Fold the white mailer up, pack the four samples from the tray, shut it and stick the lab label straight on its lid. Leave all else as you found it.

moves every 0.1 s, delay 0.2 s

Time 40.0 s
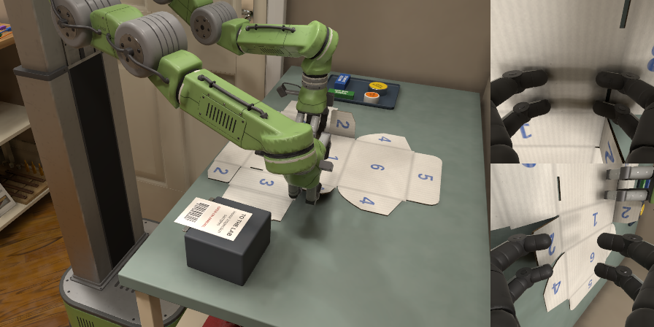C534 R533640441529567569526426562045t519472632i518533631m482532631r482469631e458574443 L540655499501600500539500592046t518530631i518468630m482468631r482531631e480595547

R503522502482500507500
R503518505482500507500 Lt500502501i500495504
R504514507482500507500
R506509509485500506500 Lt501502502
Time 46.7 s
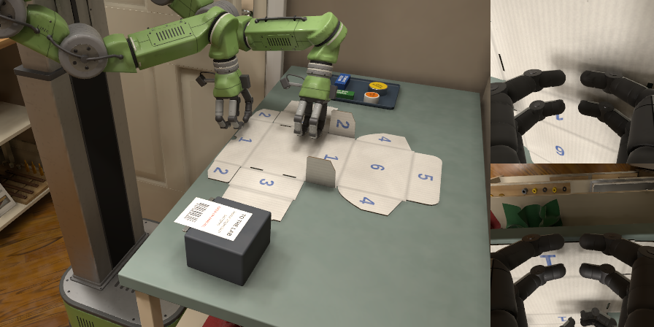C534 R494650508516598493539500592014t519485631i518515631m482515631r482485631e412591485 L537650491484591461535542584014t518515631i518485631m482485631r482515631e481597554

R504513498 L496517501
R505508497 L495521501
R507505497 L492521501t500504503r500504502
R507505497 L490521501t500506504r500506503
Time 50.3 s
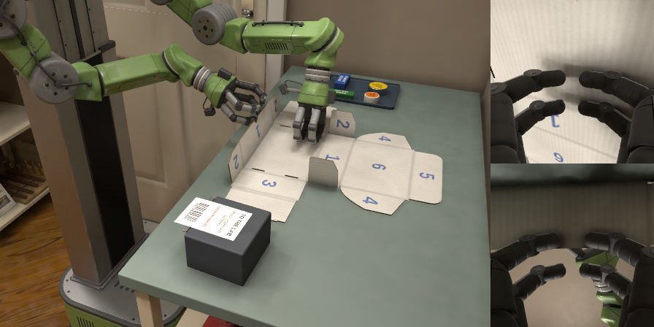C534 R510636499585538464538500592024t518481634i518521634m482515631r482485631e396601475 L537653491487592463537539585012t519514629i518485631m482485631r482515630e480598554

R507505474505500514500t500504497i500496499
R507505475505500514500t500502498i500495498 Lt500509505
R507506476505500515500i500495498
R507507477506501516500i500495499 Lr500504503
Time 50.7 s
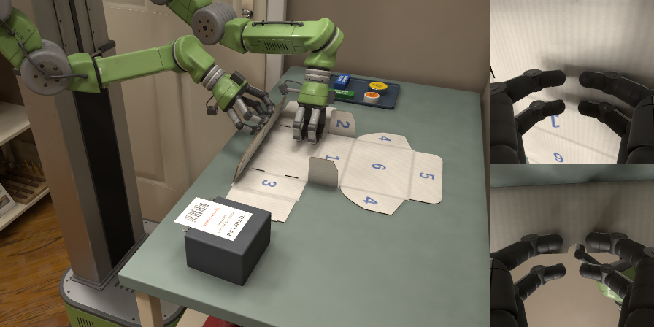C534 R512638488576558469538500592021t518484632i518521633m482515631r482485631e394597478 L537653491487592463537539585012t518514629i518485631m482485631r482515630e480598554

R506508478506501516500
R506509478506500517500i500497500
R507511479506500518500
R509512483506500517500 Lr500504504
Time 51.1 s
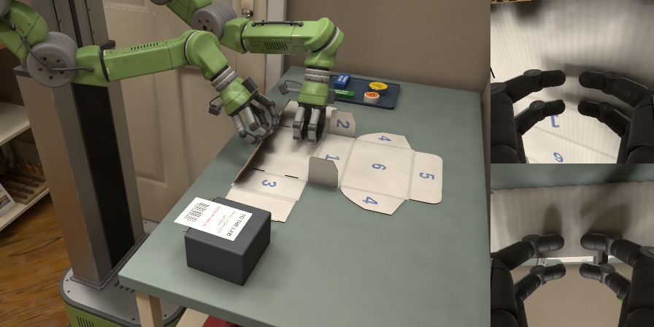C534 R513641480562575475539500592015t518485631i518515630m482515631r482485631e399595482 L537653491487592463537539585012t518513629i518485631m482485631r482514630e480598554

R507509489504500511500
R502503495502500505500
R492493499
R483485501500500501500i500501502
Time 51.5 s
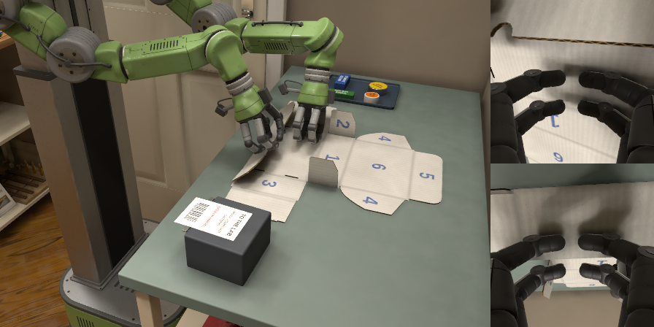C534 R514645474545588482538500592012t518486629i518514629m482515631r482485631e410593484 L537653491487592463537539585012t518513629i518485631m482485631r482514631e480598554

R477482505501500504500e485494499 Lr500505503
R476483508503500508500e492495500
R481483508504500511500e503495500
R487483506505500512500e512495501 L492519503
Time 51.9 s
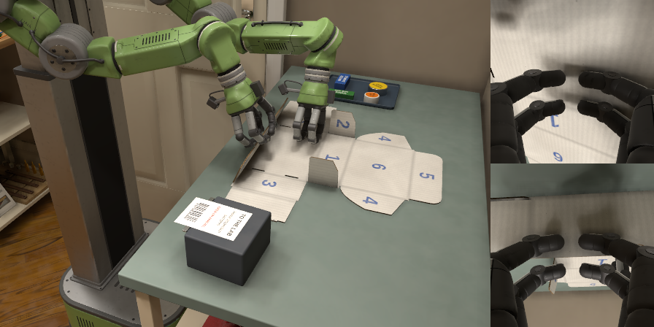C534 R508640474542589483538500592013t518485631i518514631m482515631r482485631e405591484 L537653491488592463536539585012t518513629i518485631m482485631r482514631e480598554

R493489503503500509500e512498501 L493508503
R498496501i500500499e506499500 L494496503e498502504
L496494502r500504502
Lt500503502r500502500
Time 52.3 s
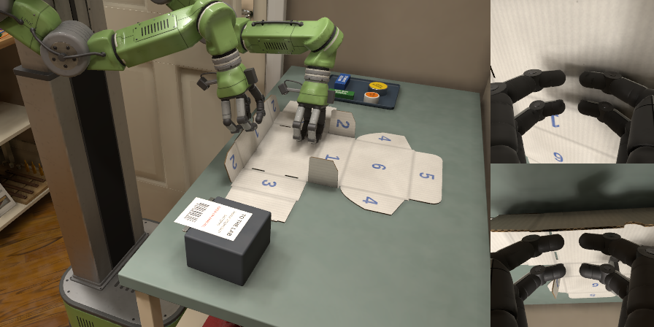C534 R501634477530595488538500592014t518485631i518515632m482515631r482485631e407590484 L537652491486592463536539585014t518515630i518485631m482485631r482515632e480597554

Lt500496499r500498498
Lt500493497r500497497
Lr500497498
hold
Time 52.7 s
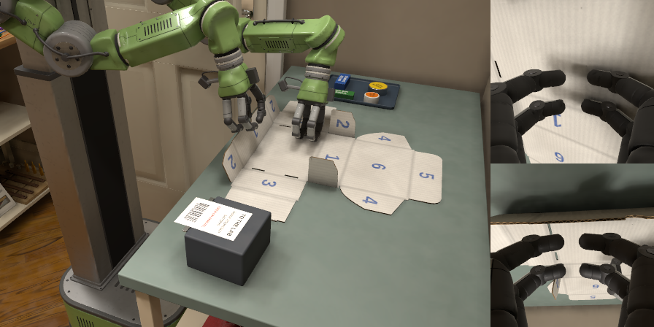C534 R502634477529595488538500592014t518485631i518515631m482515631r482485631e408589484 L536651492484591462535541584020t518521634i518485631m482485631r482518633e479598555

hold
R499501500
hold
hold
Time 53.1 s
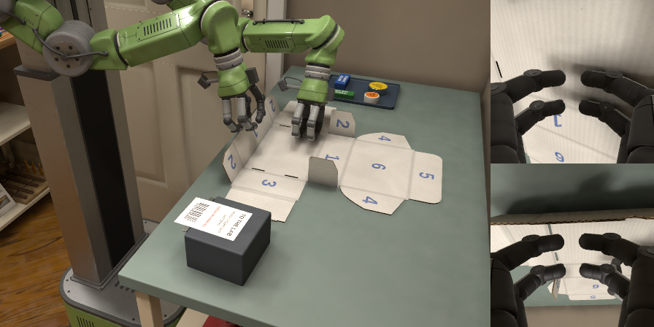C534 R502634477529595488538500592014t518485631i518515631m482515631r482485631e408589484 L536651492484591461535542584014t518516631i518485631m482485631r482515631e479598555

hold
R503500500502500504500t500495500i500506500m500505500r500495500 L500493508504500498500t500506500i500494500m500494500r500506500
R506499499503500508500t500488501i500512500m500511500r500489500e524499500 L500486516508500497500t500511500i500488500m500489500r500511500
R510497498504500511500t500484500i500516500m500516500r500484500e535497500 L500479524513500495500t500516501i500483500m500484500r500516500e499496501
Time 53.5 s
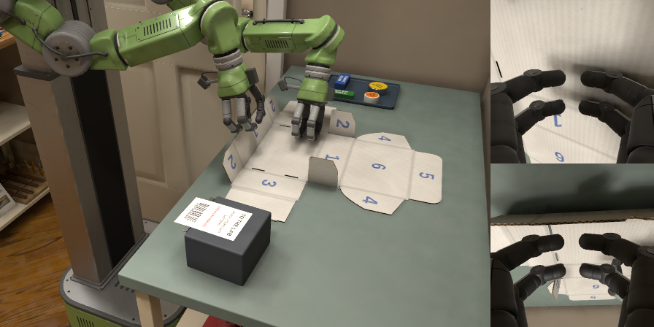C534 R501634477529595488538500592014t518485631i518515631m482515631r482485631e408589484 L536651492484591461535542584014t518515631i518485631m482485631r482515631e479598555

R512498498505500513500t500488500i500513500 L498476531516500495500i500487500
R513501498506500515500 L492473540516500495500
R511507498506500514500 L485472547516500496500t500502500
R505521500504500509500 L478474552515501498500
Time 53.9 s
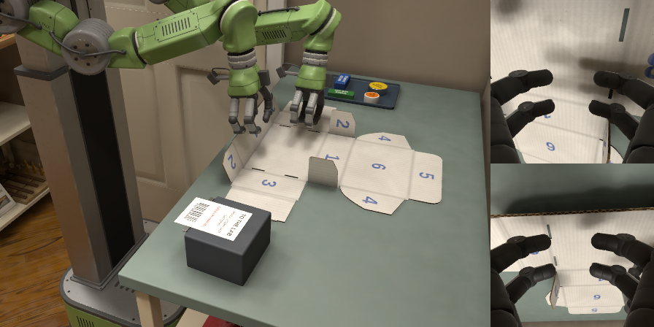C534 R505634476515599494538500592043t518470631i518529631m482529631r482471631e420588483 L536644501490597476537526589043t518530632i518471631m482471631r482529631e477596555

R499535501502500505500e509514499 L474477554513501499500t500500499
R495537501 L468483553510500501500
R496529501 L464489552508500502500
R497517501 L459498550506500504500
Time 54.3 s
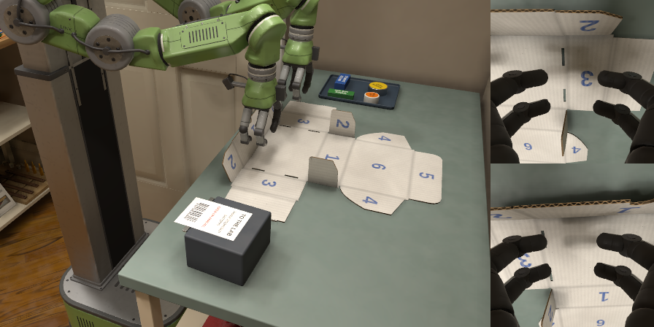C534 R507642476500600500538500592048t518468631i518532631m482532631r482468631e431587482 L530633522495600495538506592048t518532632i518468631m482468631r482532631e468593562

L459507545504501504500
Re499502500 L467517534502500504500e465496516
L479522521502500503500
L490516510
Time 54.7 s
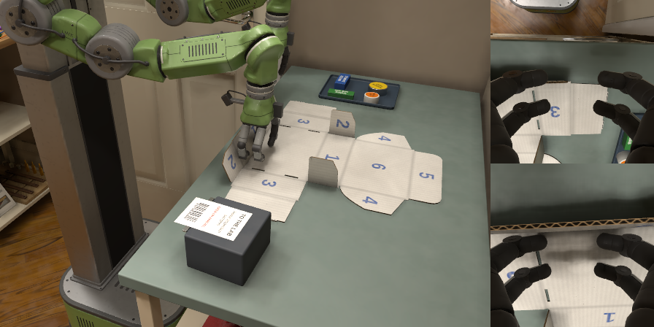C534 R506650476500600501538500592048t518468631i518532631m482532631r482468631e430590482 L515631543493600503538500592048t518532631i518468631m482468631r482532631e452590572

hold
hold
hold
hold
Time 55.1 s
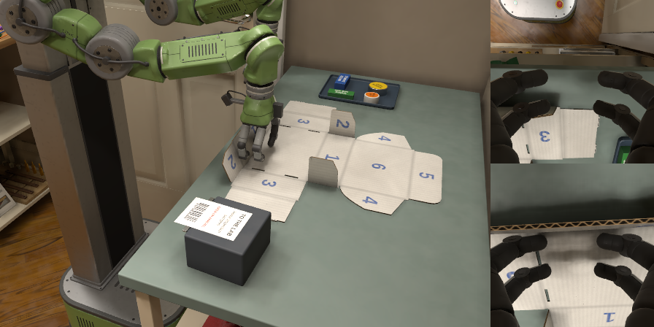C534 R507650476500600500538500592048t518468631i518532631m482532631r482468631e430591482 L510638549491599504538500592048t518532631i518468631m482468631r482532631e446591574

hold
R499499500 L498499500
R499498500
hold
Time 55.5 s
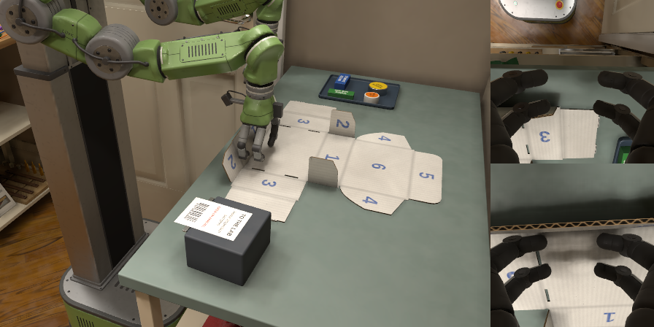C534 R507650476500600500538500592048t518468631i518532631m482532631r482468631e430591482 L510638549490599505538499592048t518532631i518468631m482468631r482532631e446591574

hold
hold
R501508499500499500500 L499512498
R502515497500498500500 L500525497500499500500
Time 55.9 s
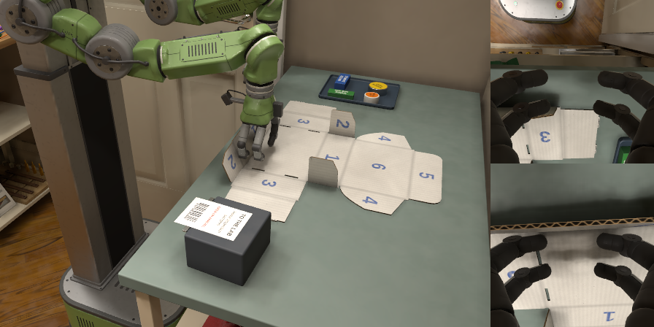C534 R507650476500600500538500592048t518468631i518532631m482532631r482468631e430591482 L510637549490599505538499592048t518532631i518468631m482468631r482532631e446590574

R502517498500498500500 L508533495499498499500
R501513499 L519532492498498497500
R499512500 L532522489498499495500
R498514500 L541509485497499494500
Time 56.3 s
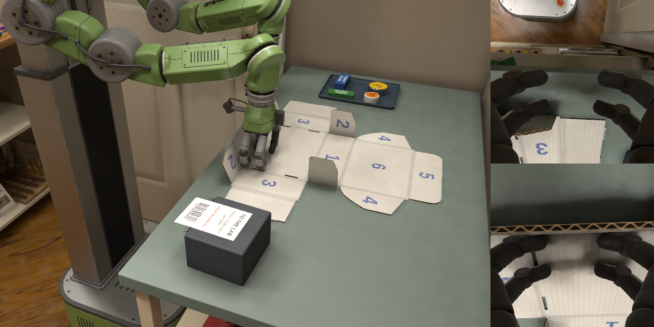C534 R508655475500600500536500593048t518468631i518532631m482532631r482468630e431592482 L512648547491599504537500593048t518532631i518468631m482468631r482532631e446595574

R498515500 L545502479496499495500
Rm500501501 L543501473495500496500
Ri500500502 L531502463494500497500
L514503456494499498500
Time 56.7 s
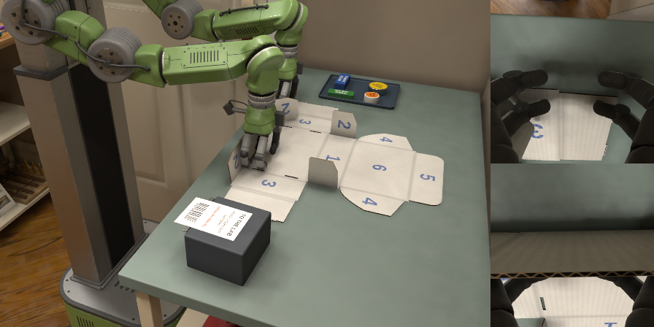C534 R508655475501600500537500593048t518468629i518532629m482531630r482468629e431593482 L528652540497600499536502593048t518532631i518468631m482468631r482532631e458599570

Rt500500502i500500503r500500503 L496503453
Rt500500503m500502502 L484502454500500499500e498503489
Rm500502503 L478501464505500499500
Rr500500504 L479502476507500499500
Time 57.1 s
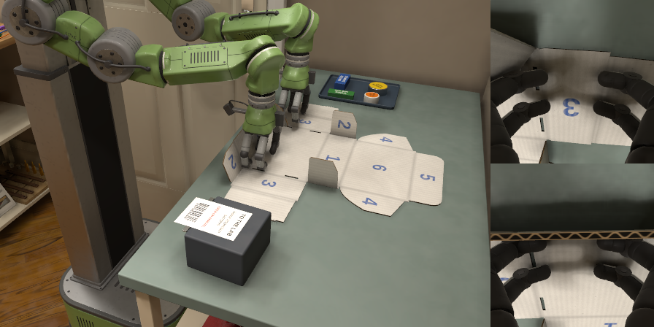C534 R508655475501600500537500593048t518468629i518532629m482531629r482468629e431593482 L531653522499600493536507593048t518532631i518469631m482468631r482532631e465599564

Ri500501504 L487506488505500500500
R497513501t500499503 L496511496i500499500
R497503501m500502502 L500515500
R497490501m500503502r500499503 L499518501i500496503
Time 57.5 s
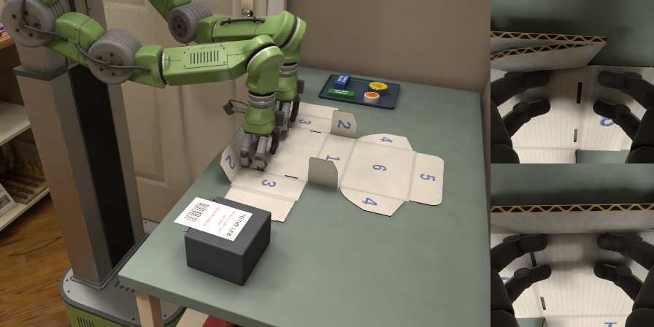C534 R508655475501600500537500593048t518468630i518532630m482531630r482468630e431593482 L524654513501600500536500593046t518532631i518471629m482468631r482532631e464599561

R497473500 L498515502
R498457499t500500499m500500499r500500499 Li500496503
R495455495i500499498m500499498
R488460489500500502500t500500498r500501498 Lt500499502i500495503m500499502
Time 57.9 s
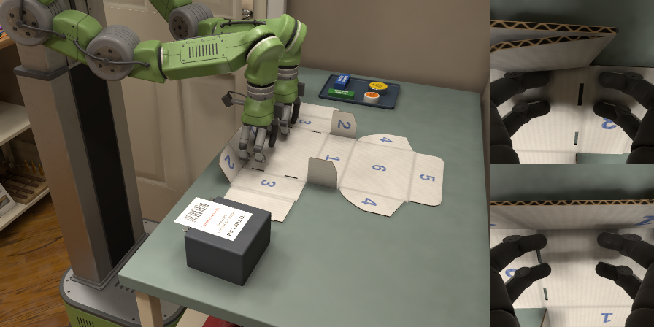C534 R507648476500600500536500593050t518467633i518533633m482534632r482467633e431591482 L524655513501600499536500593046t518532629i518470629m482468629r482532629e464599560

R478473479501500503500t500500499i500499498r500500499e487491496 Lr500501502
R469485471501500503500m500499500r500500499e481500495 Li500494504m500499503r500501503
R464492468501500504500e478504496 Lt500499503
R464493468501500504500e479501497 Li500494504
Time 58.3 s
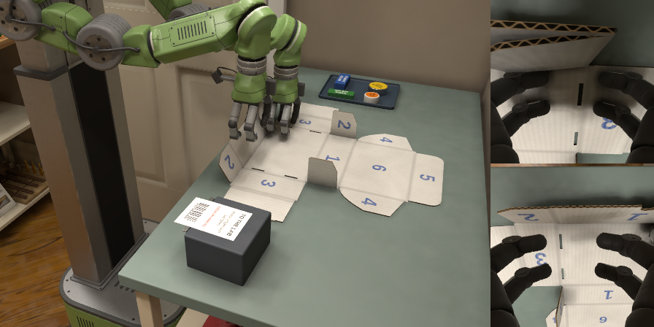C534 R500634470499600501536499593048t518468631i518532631m482533630r482468631e427585481 L525655513501600499536500593046t518532629i518470629m482468629r482531629e464600560

R463497469501500504500e479503499 Lm500499503r500502503e498503502
R462502471501500504500e479505501 Lt500500503i500493504m500499503r500502503e498502502
R462512475501500504500e478507504 Le498502502
R466522481500500504500e479509506 Li500493504m500499503r500503503e498502502
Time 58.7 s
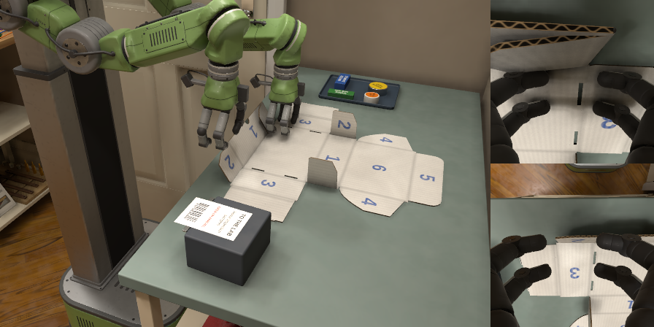C534 R484632458495600503536499593048t518468631i518532631m482532631r482468631e418587480 L525655513501600500536500593046t518532630i518469629m482468630r482531630e464600560

R477535489500500503500 Li500492504m500499503r500503503
R492542494
R512538492499500500500 Li500492504
R527527488498500497500 Li500491504r500504503
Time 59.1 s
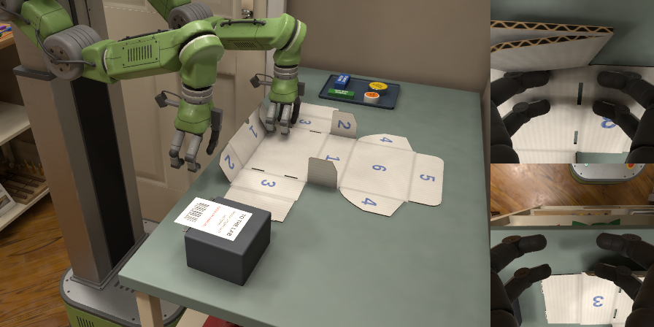C534 R471642452491600504536499593048t518468631i518532631m482532631r482468631e410591482 L525655513501600500536500593046t518532631i518469630m482468630r482531630e464599560

R539514485498500495500
R544505484499500494500
R548501489501500494500 Lm500498503
R548501497502501494500m500501500 Li500490504
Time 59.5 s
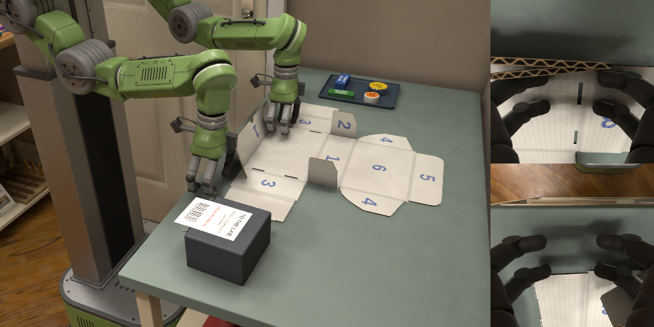C534 R482652447495600503536499593048t518468631i518532631m482531631r482468631e415598479 L525655513501600499536500593046t519532631i518469630m482468631r482531631e464599560

R544502512503501494500 L497516502r500505503
R536503527503500495500 Li500490505
R524503540 Lt499501502
R514502545499500500500 Li500489505
